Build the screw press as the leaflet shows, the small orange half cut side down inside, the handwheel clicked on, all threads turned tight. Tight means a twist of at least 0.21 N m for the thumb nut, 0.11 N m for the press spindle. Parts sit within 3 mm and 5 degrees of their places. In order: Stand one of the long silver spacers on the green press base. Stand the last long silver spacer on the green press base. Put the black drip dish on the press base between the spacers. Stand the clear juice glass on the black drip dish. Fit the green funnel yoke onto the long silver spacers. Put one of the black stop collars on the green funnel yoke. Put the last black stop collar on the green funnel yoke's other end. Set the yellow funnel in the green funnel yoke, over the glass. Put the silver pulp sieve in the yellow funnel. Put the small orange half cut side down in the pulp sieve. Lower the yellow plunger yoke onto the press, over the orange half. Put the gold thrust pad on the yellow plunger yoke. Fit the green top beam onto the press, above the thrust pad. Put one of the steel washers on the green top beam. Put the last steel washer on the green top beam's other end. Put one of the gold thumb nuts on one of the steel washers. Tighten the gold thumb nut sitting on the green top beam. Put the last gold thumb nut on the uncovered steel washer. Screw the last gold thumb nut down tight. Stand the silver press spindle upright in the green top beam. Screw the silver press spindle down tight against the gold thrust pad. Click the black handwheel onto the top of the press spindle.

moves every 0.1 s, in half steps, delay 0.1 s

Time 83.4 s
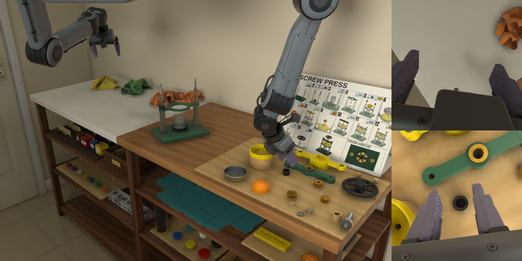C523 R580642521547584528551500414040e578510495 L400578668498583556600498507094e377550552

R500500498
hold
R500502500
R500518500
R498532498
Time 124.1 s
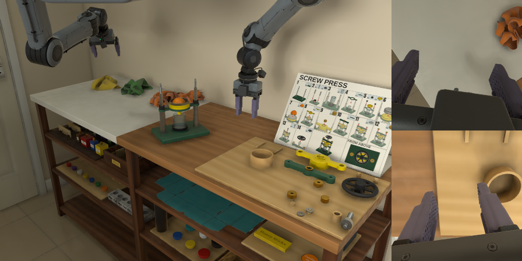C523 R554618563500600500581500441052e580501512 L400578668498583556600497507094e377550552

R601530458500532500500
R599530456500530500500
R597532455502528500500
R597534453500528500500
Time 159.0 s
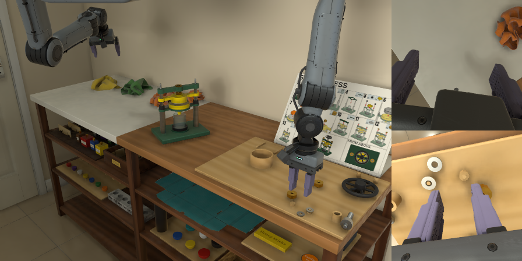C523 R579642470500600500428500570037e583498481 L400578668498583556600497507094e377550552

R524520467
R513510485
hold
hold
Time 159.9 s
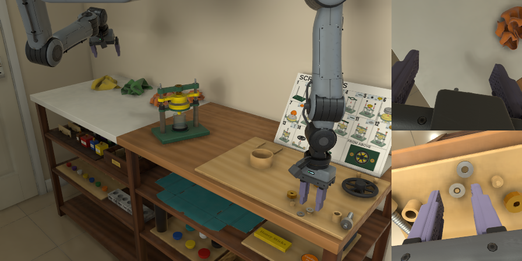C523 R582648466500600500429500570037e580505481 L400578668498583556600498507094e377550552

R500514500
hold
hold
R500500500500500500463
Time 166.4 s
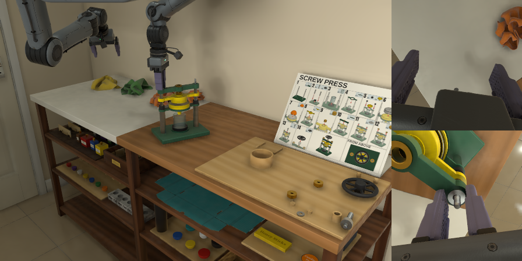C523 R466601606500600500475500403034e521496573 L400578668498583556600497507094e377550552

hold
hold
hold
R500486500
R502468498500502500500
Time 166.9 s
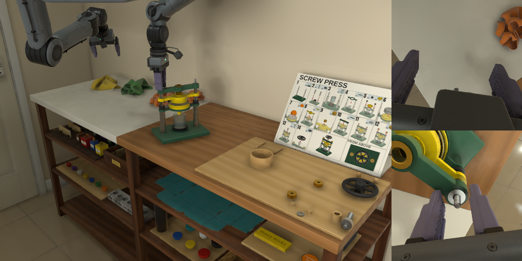C523 R466600606500600500475500403034e521495573 L400578668498583556600498507094e377550552

R517456485500510500500
R534454466500522498500
R553470441500530498500e575488478
R566490426500534500504e588494467
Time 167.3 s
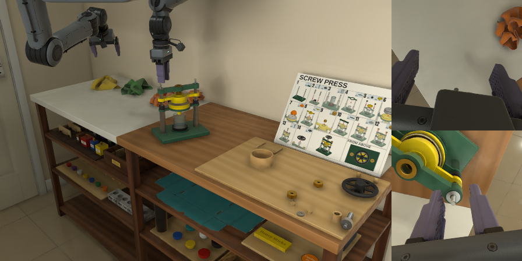C523 R472591599500600501462501408034e533491571 L400578668498583556600497507094e377550552

R573506420500538500500
R571514422498538500500
R567518422498538500500
R566520424500538500500
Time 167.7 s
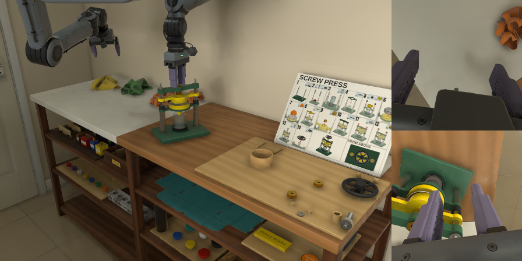C523 R488593581500600500437501423038e551494560 L400578668498583556600497507094e377550552

R564522428500538500500
R562524429498538500500
R560524433498538500500e558508435
R560524433500538500500e554502433
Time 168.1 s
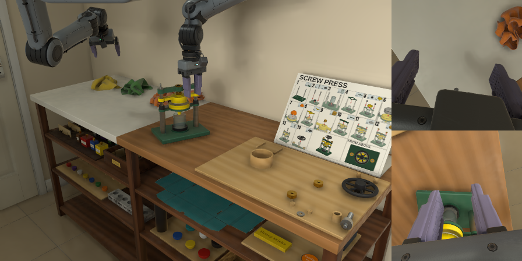C523 R502598566500600500417500445038e565497546 L400578668498583556600497507094e377550552

R558522433500538500500
R556522433500538500500
R556522435500538500500
R556522435500538500500
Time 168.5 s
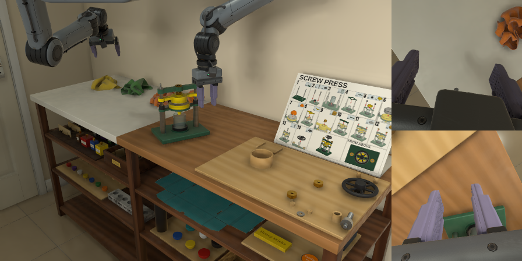C523 R515603551501600500404500471038e576497529 L400578668498583556600497507094e377550552

R556522435500538500500
R554522435500538502500
R554522435500538500500e529482418
R554522433500538500500e523478421
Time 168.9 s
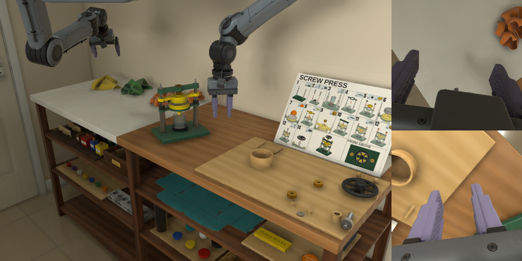C523 R527608537500600500400500500038e583494511 L400578668498583556600497507094e377550552

R552522433500536500500e518476423
R552524433500536500500e514476427
R550526433502538500500e510476432
R550526431502538500500
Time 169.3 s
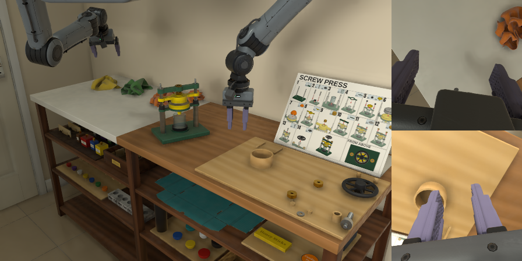C523 R538613522500600500404500529038e586489495 L400578668498583556600497507094e377550552

R550528431500538500500
R550530431500538500500
R546534431500538500500
R546536427500538500500
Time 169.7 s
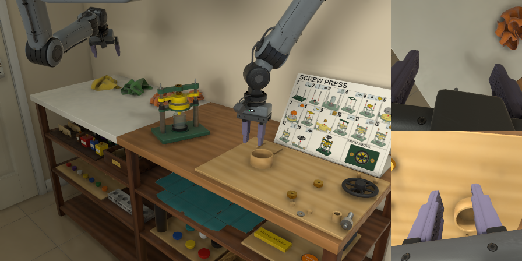C523 R549620506500600500417501555038e586486485 L400578668498583556600497507094e377550552

R546538429500538500500
R548540427500538500500
R548544425502538500500
R546546423502538500500
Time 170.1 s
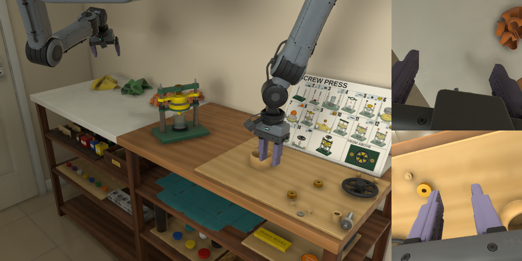C523 R560629490500600500436500577038e586488482 L400578668498583556600497507094e377550552

R547548421500538500500e491530489
R549550421500538500500
R547550419500536500500
R544548430500530500500
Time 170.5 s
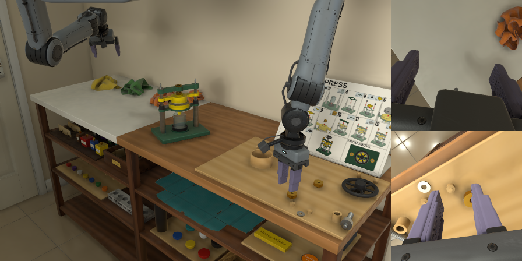C523 R570640472500600500461500592038e583496481 L400578668498583556600497507094e377550552

R531538448500522500500e484538491
R520528465500516500500e487528489
R511514483
R504504496
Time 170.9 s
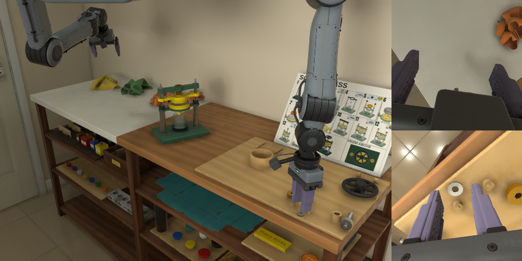C523 R575647464499600500473500596038e580503479 L400578668498583556600497507094e377550552

hold
hold
R500512500
R500524500
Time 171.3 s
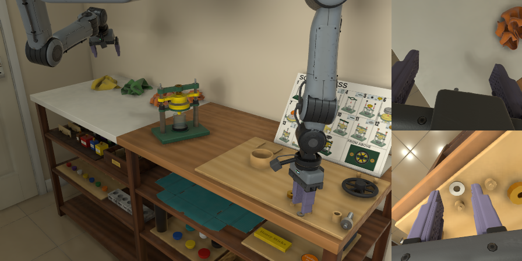C523 R576648464500600500473500596038e580504479 L400578668498583556600497507094e377550552

R496528502
R498524500
R500514500
hold
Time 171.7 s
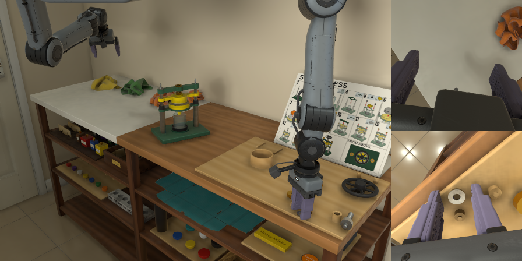C523 R575653464499600500473500596038e578509480 L400578668498583556600498507094e377550552

hold
R500500500500500498462
hold
hold
hold
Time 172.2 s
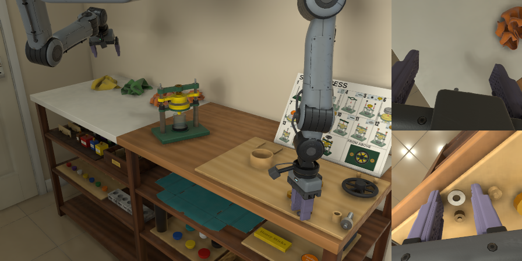C523 R575653464500600500473500596038e577509480 L400578668498583556600498507094e377550552

hold
hold
hold
hold
R500488500
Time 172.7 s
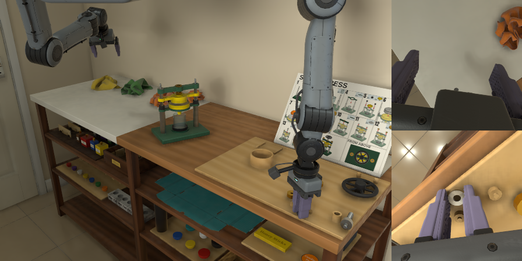C523 R575653464500600500473500596020e577509480 L400578668498583556600497507094e377550552

R500476502
R495468518500494500500
R486466539500486502500
R474460565500476502500
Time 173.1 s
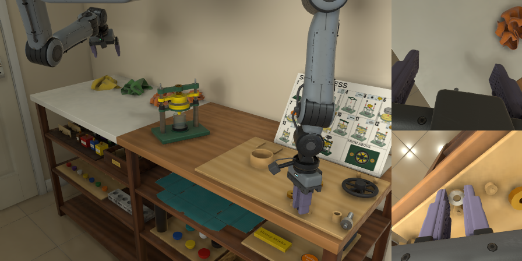C523 R574647467500600500469500595020e581502480 L400578668498583556600497507094e377550552

R467454582500470500500
R463454590500466500500
R463456592500464500500
R463456592500464500500
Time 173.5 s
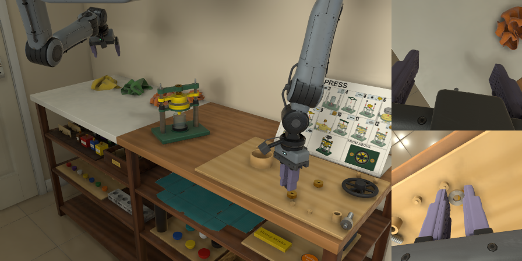C523 R567638485500600500448500585020e584493481 L400578668498583556600498507094e377550552

R465456590500464500500
R465458588500462500500
R467458586500462500500
R467458586498464500500
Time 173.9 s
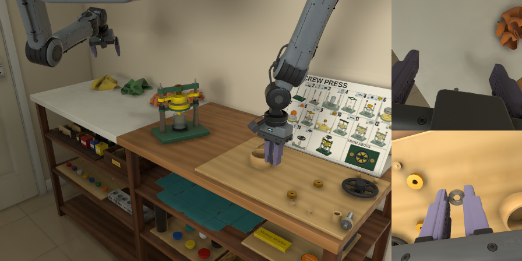C523 R559628504500600501426500567020e586489483 L400578668498583556600498507094e377550552

R469460584498464500500
R469462584500462502500
R469460582500462502500
R469460580500462500500e499508544
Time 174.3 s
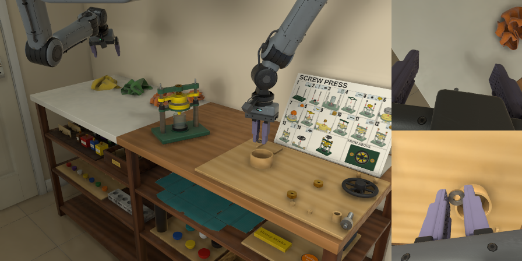C523 R552619523500600500410500543020e586490489 L400578668498583556600498507094e377550552

R469462580500462500500
R471462580500462500500
R469462578498464500500
R469462580500464500500
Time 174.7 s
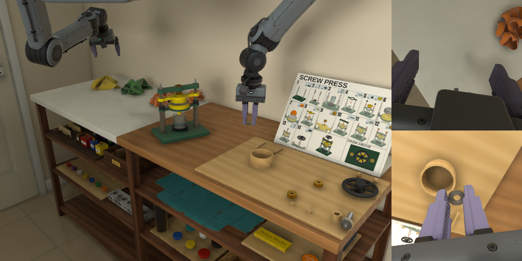C523 R545610541500600500401500515020e585492500 L400578668498583556600498507094e377550552

R469462582500462500500
R469462580500462500500
R469462582500464500500
R467464582500464498500e480502577
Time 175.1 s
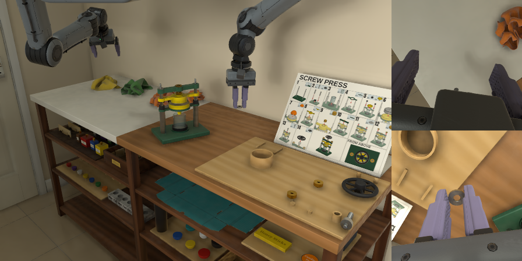C523 R539601558500600500401500487020e582494514 L400578668498583556600498507094e377550552

R465466582500462500500e475498579
R463470584500462500500
R461472586500462500500
R457474588500462500500
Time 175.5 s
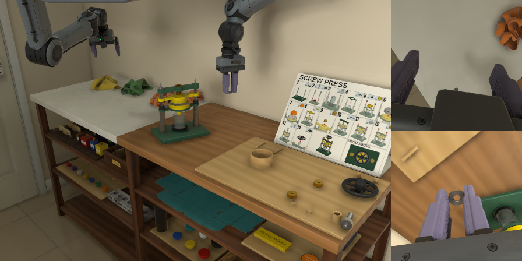C523 R531594577500600500409500459020e576494531 L400578668498583556600498507094e377550552

R453478587500464498500
R449482589500464498500
R445488591500462500500
R441496591500464500500e429492580
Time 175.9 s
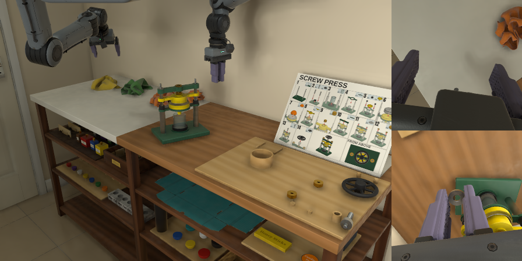C523 R520590597500600500424500435020e564494549 L400578668498583556600498507094e377550552

R437502589500466500500
R437506585502468500500
R442512575502472500500
R457514556500478500500
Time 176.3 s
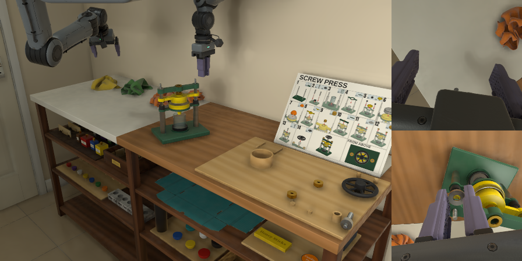C523 R506590616500600500443500418020e545494564 L400578668498583556600498507094e377550552

R472512534500486500500
R487506517502494500500
hold
R500500500
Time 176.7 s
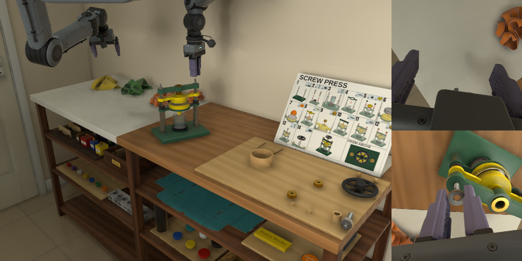C523 R501592622500600500451500413020e539494567 L400578668498583556600498507094e377550552

hold
R500502498
R500512498
R502522500
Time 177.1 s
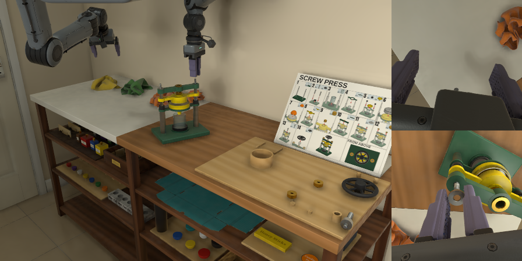C523 R501593622500600500451500413020e539495567 L400578668498583556600497507094e377550552

R500526500
R500526500
R500526500
R500524500
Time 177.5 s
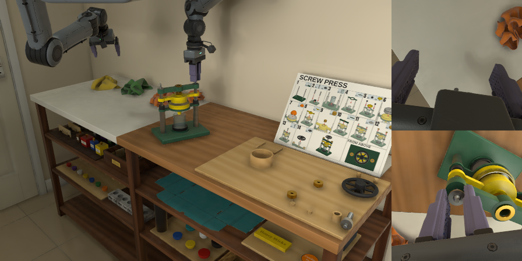C523 R501599622500600500451500413020e537498567 L400578668498583556600498507094e377550552

R500514500
hold
hold
R500502500500500500514
R500500500
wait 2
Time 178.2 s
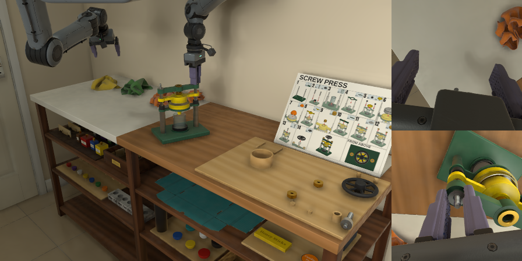C523 R501601622500600500451500413020e536499567 L400578668498583556600498507094e377550552

hold
hold
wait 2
R500484500
R502468496
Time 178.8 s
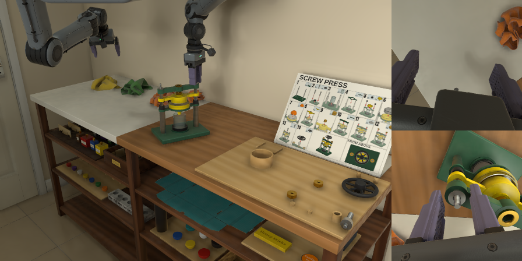C523 R501601622500600500451500413034e537498567 L400578668498583556600497507094e377550552

R517460483
R532462460
R548476437500498500500e579482458
R557494419500494500511e583486447
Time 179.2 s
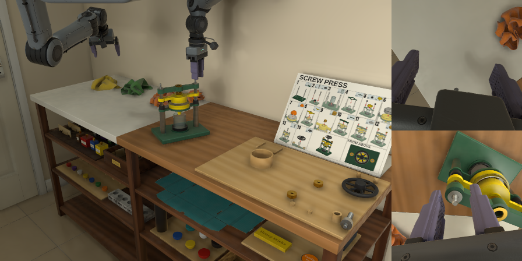C523 R506592616500600501451501413034e549494561 L400578668498583556600497507094e377550552

R561512411498486500500
R557522411498480502500
R553528411500476502500
R551534409500472500500
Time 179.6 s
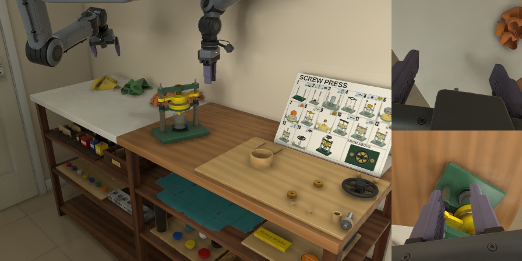C523 R519595597500600500462500408044e566494547 L400578668498583556600497507094e377550552

R549538411500470500500
R547538413500470500500
R547538411500468500500
R547540409498468500500
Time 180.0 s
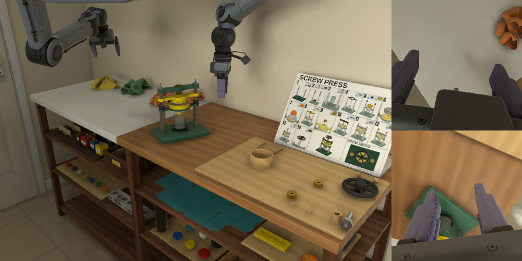C523 R530603577500600500484500401045e576495531 L400578668498583556600497507094e377550552

R547542411500468500500e530494436
R545542410500466500500
R543540410500466500500
R543540410500466500500
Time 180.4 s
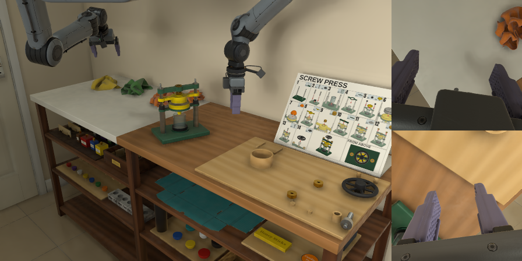C523 R540612557500600500510500400045e582494517 L400578668498583556600497507094e377550552

R543540410500468500500
R545540410500468500500
R545538408500466500500
R543538408500466500500
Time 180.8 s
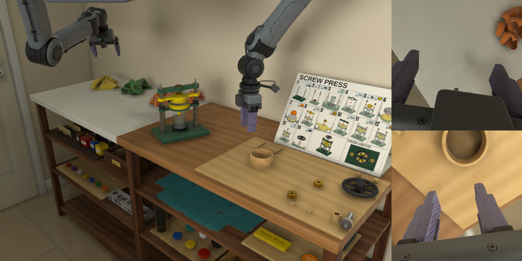C523 R550621537500600499534499406045e585492503 L400578668498583556600497507094e377550552

R543538408502468500500
R543538410502470500500
R543536408500470500500
R543536408500472500500e498506458
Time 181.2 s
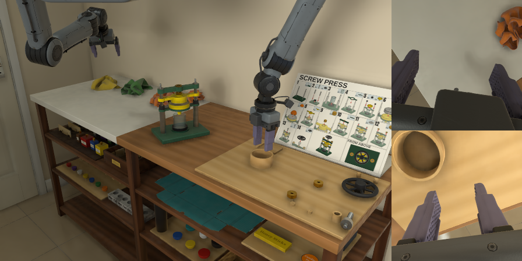C523 R559630517500600500556500417045e585492494 L400578668498583556600497507094e377550552

R543538408500474500500
R543538408500476500500
R541534416502484500500e493516476
R537532420500492500500
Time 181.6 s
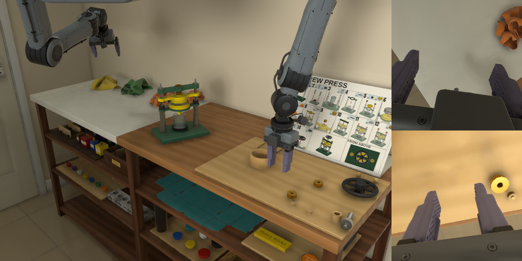C523 R569638497500600500570500429045e584495488 L400578668498583556600497507094e377550552

R528526437
R518518463
R509510482
hold
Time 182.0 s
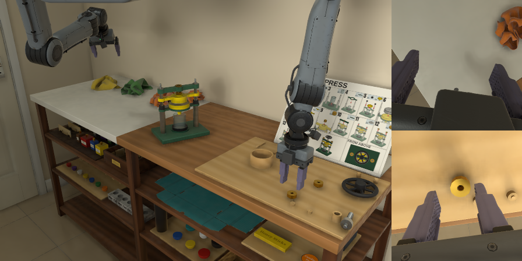C523 R574643485500600500572500431045e583498486 L400578668498583556600497507094e377550552

hold
hold
R500510500
R500522500
